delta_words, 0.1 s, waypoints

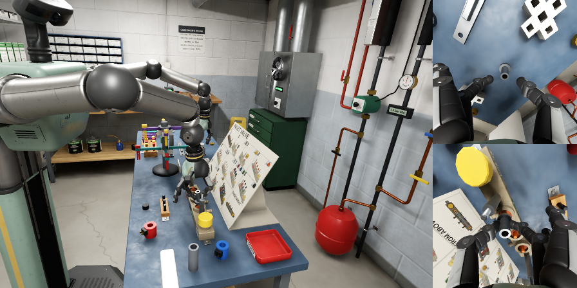R -42 477 755, 10 99 3, -99 10 11, 10, tips 0 -15 144, 23 77 145, 0 13 145, -23 77 145. L -52 490 1341, -1 100 -1, 70 1 72, 41, tips 0 30 145, 23 -98 133, 0 -28 147, -23 -100 131. Base. Camera 564, 2 35 94, 100 -5 0

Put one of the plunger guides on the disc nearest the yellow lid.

R right 1 down 8 away 2 close 10t500518492i500500500m500472485r500501500 L near 1 open 1t500501500i500496496m500500500r500497497 B500500500
